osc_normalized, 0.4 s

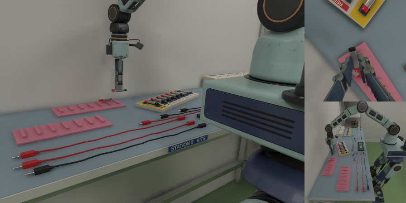R 645 43 80, 0 1 -100, -94 34 0, 15. Base. Camera -188 500 284, 77 -58 -27, -60 -80 4

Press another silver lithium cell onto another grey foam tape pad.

[-0.050, -0.564, 0.021, -0.004, -0.003, -0.440, 0.83, 0.000, 0.000, 0.000]
